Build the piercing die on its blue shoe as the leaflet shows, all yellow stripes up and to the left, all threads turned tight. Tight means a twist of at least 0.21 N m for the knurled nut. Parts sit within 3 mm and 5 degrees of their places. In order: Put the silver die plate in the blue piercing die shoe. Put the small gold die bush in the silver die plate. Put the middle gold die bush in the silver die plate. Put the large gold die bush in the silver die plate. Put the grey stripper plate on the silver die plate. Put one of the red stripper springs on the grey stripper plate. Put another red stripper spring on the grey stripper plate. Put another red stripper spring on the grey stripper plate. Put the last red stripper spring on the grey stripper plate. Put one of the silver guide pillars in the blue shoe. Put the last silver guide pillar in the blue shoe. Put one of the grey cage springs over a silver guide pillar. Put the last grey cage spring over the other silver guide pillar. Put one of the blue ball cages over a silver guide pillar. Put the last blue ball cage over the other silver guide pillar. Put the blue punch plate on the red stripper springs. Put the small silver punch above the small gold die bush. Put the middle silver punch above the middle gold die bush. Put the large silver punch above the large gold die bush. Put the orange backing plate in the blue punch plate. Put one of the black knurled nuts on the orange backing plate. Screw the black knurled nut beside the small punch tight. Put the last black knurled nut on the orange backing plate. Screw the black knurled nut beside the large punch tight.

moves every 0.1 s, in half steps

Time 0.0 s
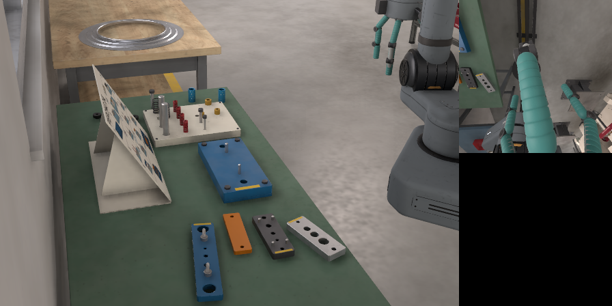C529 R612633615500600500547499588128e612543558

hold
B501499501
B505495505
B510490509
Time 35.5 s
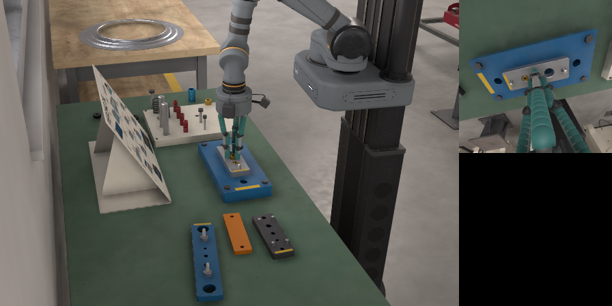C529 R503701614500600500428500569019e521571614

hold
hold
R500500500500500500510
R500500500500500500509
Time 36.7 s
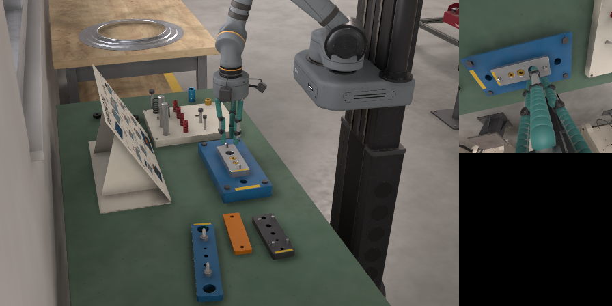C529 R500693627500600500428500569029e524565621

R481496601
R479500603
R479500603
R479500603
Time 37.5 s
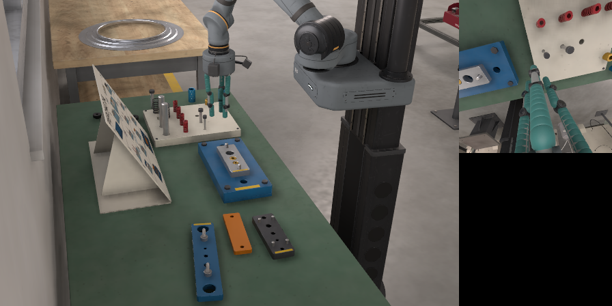C529 R492692670500600500428500569034e516568650

R479500603
R481500603500502502500
R479500603
R479502601
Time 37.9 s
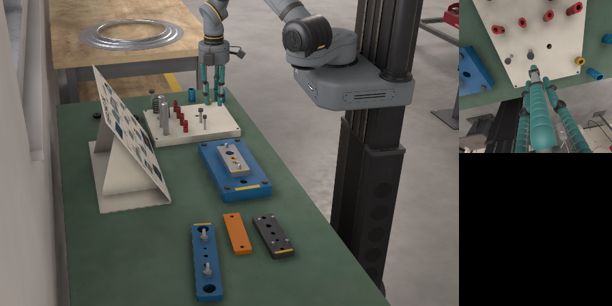C529 R487692695500600499428501569034e512573665

R479500601
R479500603
R479504601
R479512597
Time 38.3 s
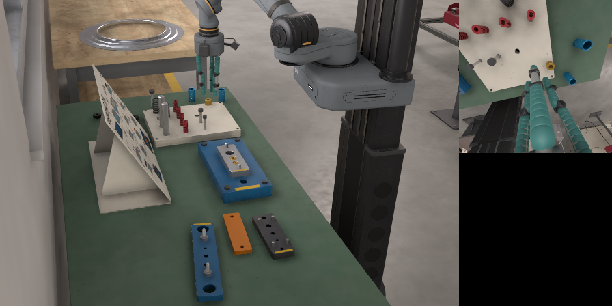C529 R483693717500600499428501570034e508579680

R485520577e486538551
R491526545e494536528
R497522518e499522510
Re502504502
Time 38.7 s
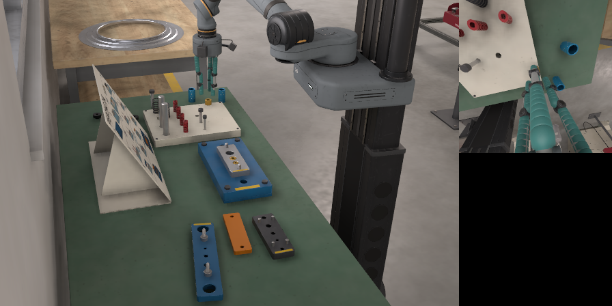C529 R481698726500600499428501570034e505587688

hold
hold
hold
R500514500
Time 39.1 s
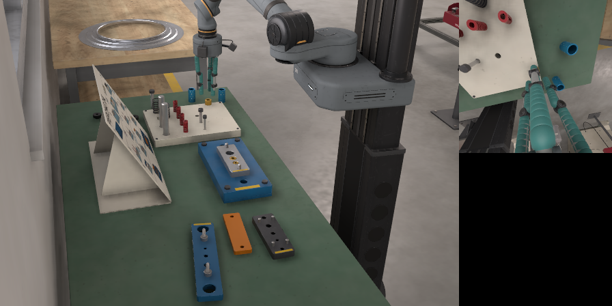C529 R481698726500600500428500570034e506586688

R500530500
R500536500500498500500
R500532500500498500486
R500522498
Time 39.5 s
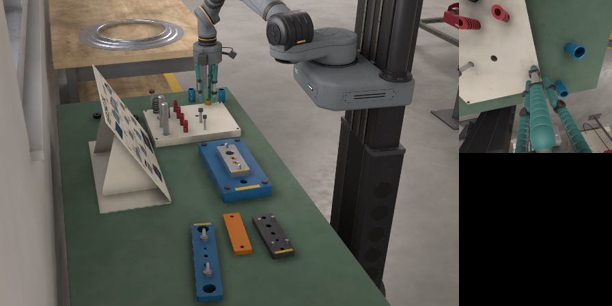C529 R482705726500600499428501569030e504591690

hold
R500502500
R500500500500500500494
hold
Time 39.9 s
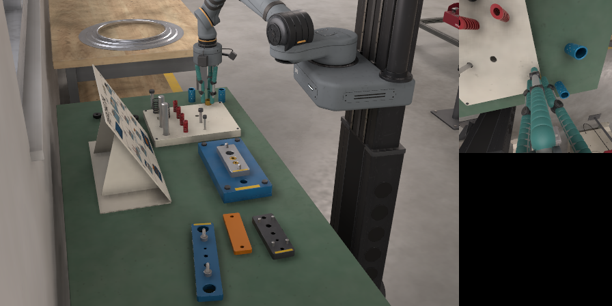C529 R481706726500600500428500569023e504591690

hold
R500490500
R500476498
R503454488
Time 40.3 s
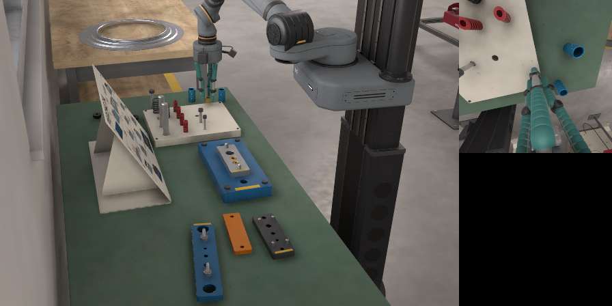C529 R481702726500600500428500569023e505590689

R506438474
R512444445
R516460417
R519478403
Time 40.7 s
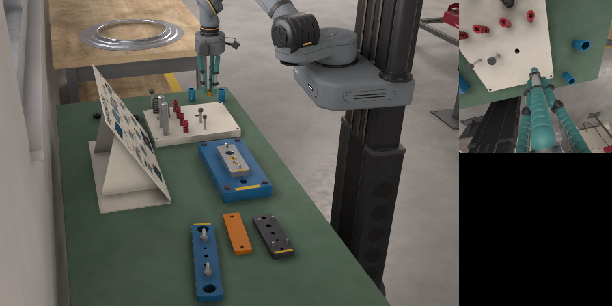C529 R484691712499600500428499569023e509578679

R519492397e521472429
R519498397e521480431
R521498397
R521496397
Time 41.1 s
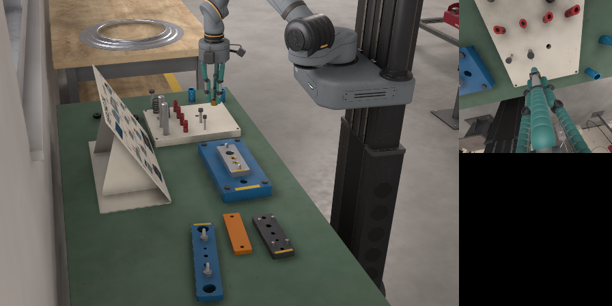C529 R488691689499600500428499569023e514572663

R519496397
R519498399
R521498399
R521496397
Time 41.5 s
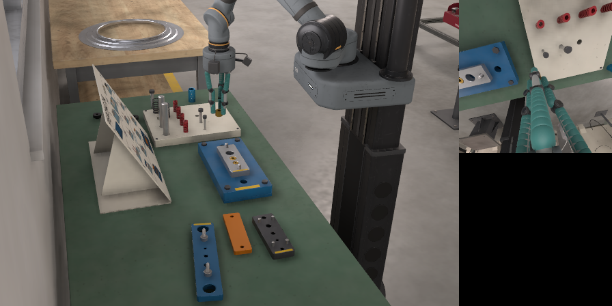C529 R492690667499600500428499569023e518567649

R519496397
R519498397
R521498397e522494435
R519498399
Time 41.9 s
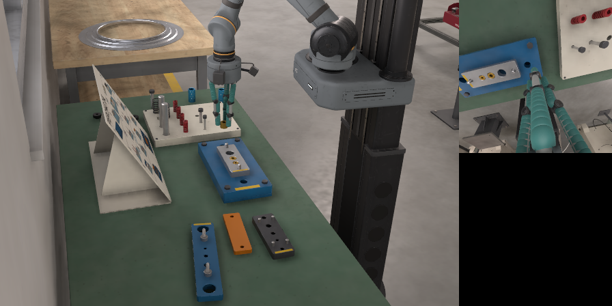C529 R496690644500600500428500569023e522564635

R521500399
R519510403
R516522415
R510530445500500500500
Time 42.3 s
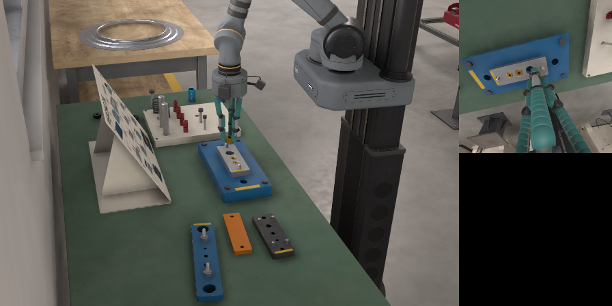C529 R500693624500600500428500569023e524565621

R506530474
R501518492
R500506500
hold
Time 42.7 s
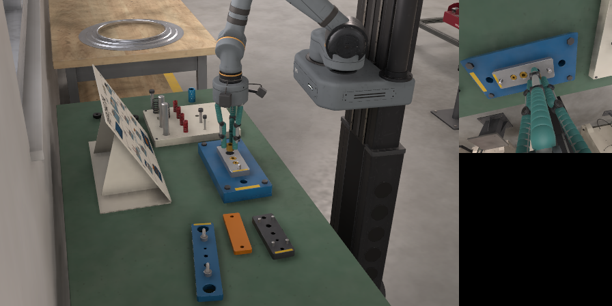C529 R501696622500600500428500569023e522568619

hold
hold
R500504500
R500508500
R500510500
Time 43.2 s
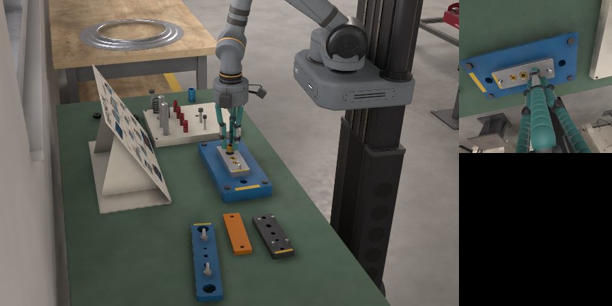C529 R501697622500600500428500569023e521568620

R498510500
R498510500
R500510500
R502510500
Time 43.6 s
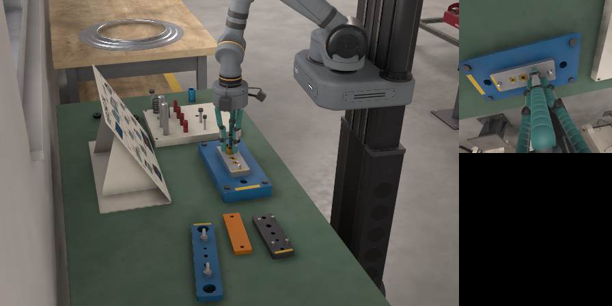C529 R500699622500600500428500569023e520570620

R502510500
hold
R500502500
hold
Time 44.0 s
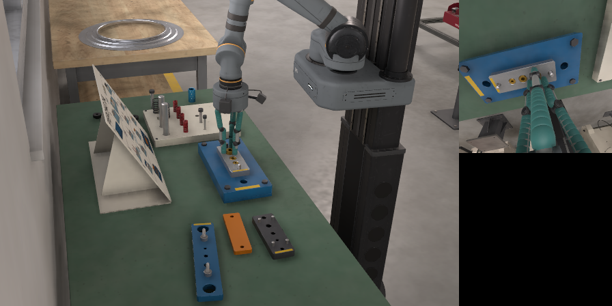C529 R500701622500600500428500569023e519571620

hold
R500500500500500500510
R500500500500500500509
hold
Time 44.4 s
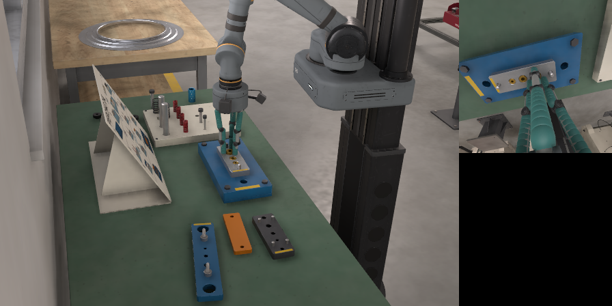C529 R500701622500600500428500569027e519571620

hold
R500498500
R500484500
R502468496500500500540
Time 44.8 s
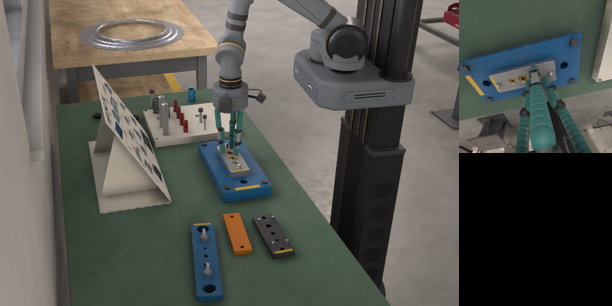C529 R500699622500600500428500569032e520570620

R510460473500500500540
R520462445500500500540
R530476418500500498540e544484445
R535490402500500498540
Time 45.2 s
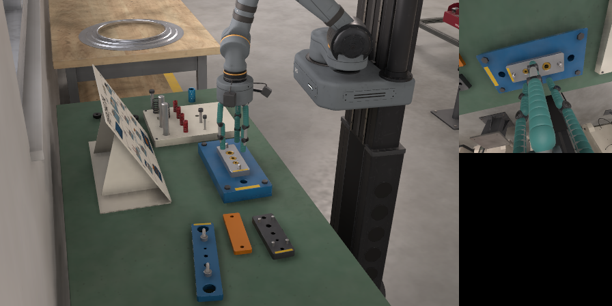C529 R504692612500600500428500569057e528564612

R537498396500500500540
R535500396500500500532
R535500396
R537500394498500500500
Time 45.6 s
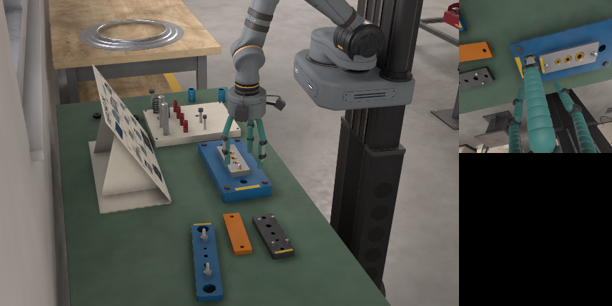C529 R512692589500600501428499569093e536565596

R537500394
R535500394
R535500396
R535500396
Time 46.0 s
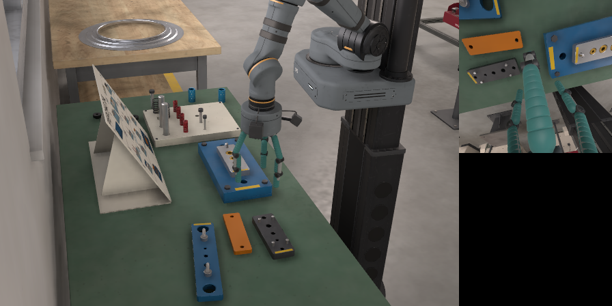C529 R520692566500600501428499569098e544567582

R535502396
R535508396
R532526406
R525542422
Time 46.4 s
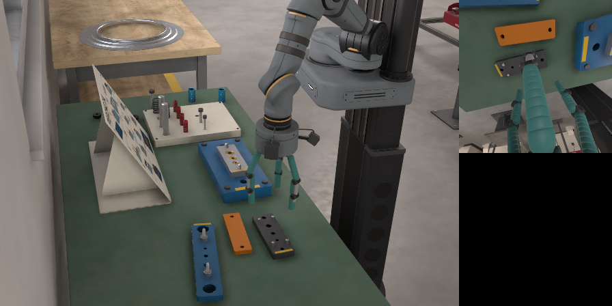C529 R528694544500600501428499569098e550573569

R513546453
R503540480
R498524496
hold
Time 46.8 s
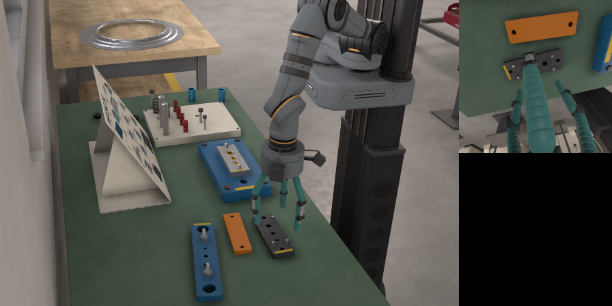C529 R530702537500600501428500569098e550580564

hold
hold
R500512500
R498526500
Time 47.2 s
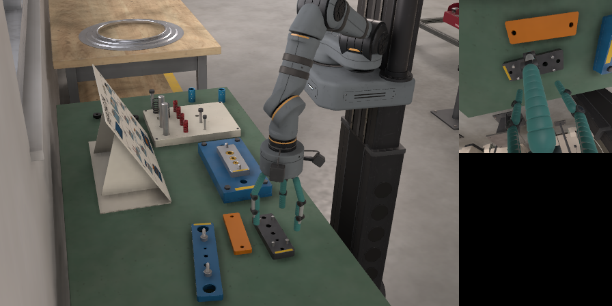C529 R530703537500600500428500569098e550581563

R498538500
R498544500
R500540502
R500530500500500500474
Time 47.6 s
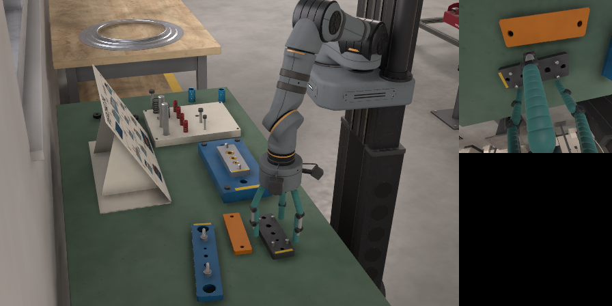C529 R529712537500600500428500569098e548588561

R500516500
R500506500
R500502500
hold
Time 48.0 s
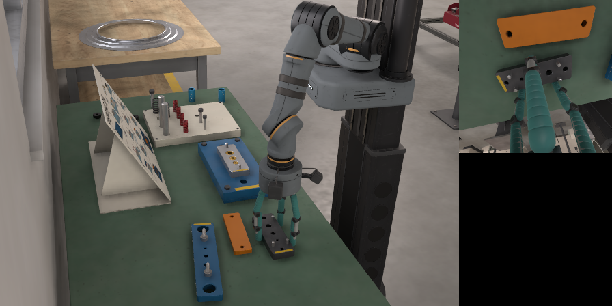C529 R529714537500600500428500569080e547589560

hold
R500490500
R500474502
R497444508498500502490
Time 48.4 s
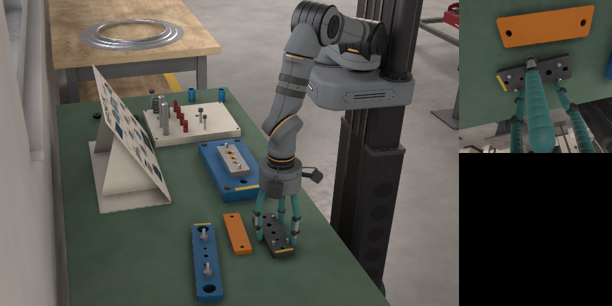C529 R530713537501600501428500569079e547588561

R493420520498500502500
R485410545
R477422569e498436558
R470448586e488452561
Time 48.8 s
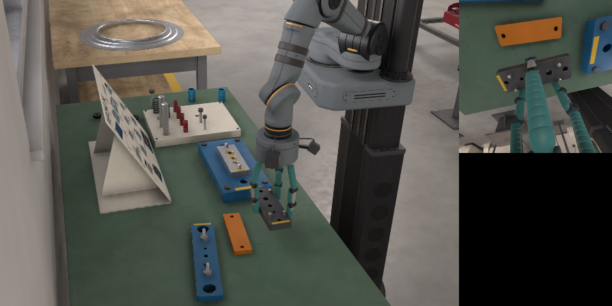C529 R527697546500600499428501569079e548573571

R471470596e478468557
R469482600e472476556
R469488602e468482556
R467490602e468486558
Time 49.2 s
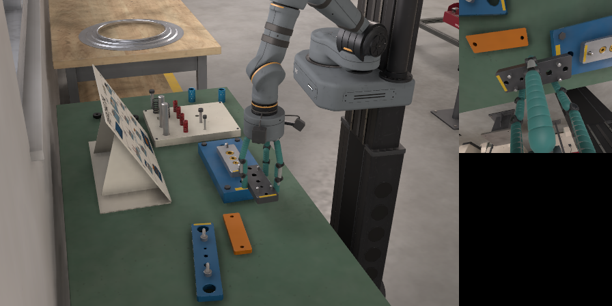C529 R520693568500600499428501569079e542567584

R469490602
R469490602
R469490602
R467490602
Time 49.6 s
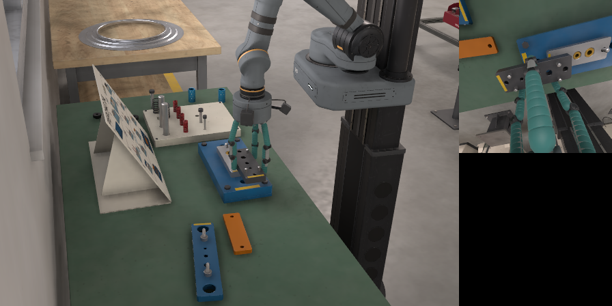C529 R513693590500600499428501569079e535564597

R467490602
R469494598
R472500590
R479508567
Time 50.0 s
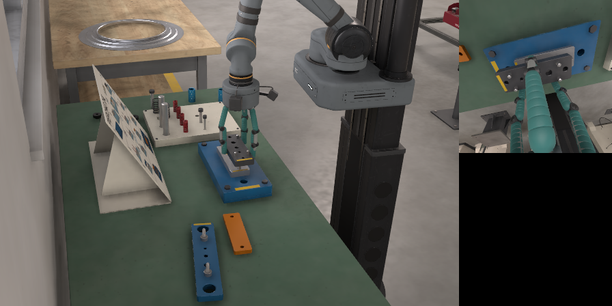C529 R507693611500600499428501569079e526564611

R487510539
R495504516
hold
R500494500
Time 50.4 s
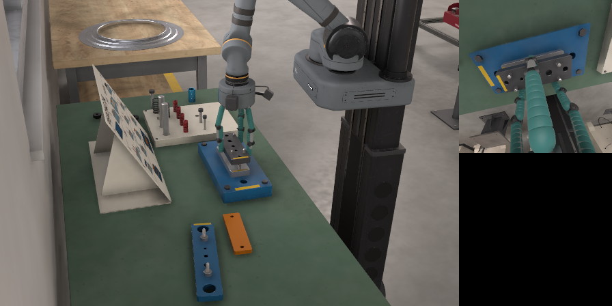C529 R505695616501600500428500569079e523565615

hold
hold
R500496500
R500500502
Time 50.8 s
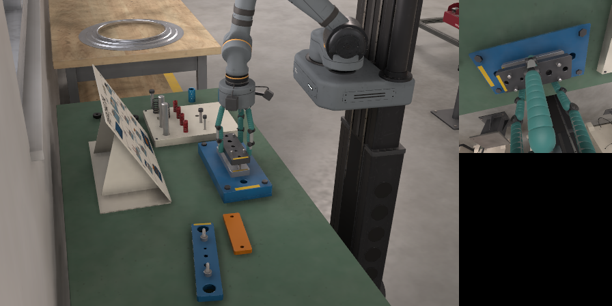C529 R505696616500600500428500569079e523566615

R500504502
R500504500
R500502500
R500502500500498502500
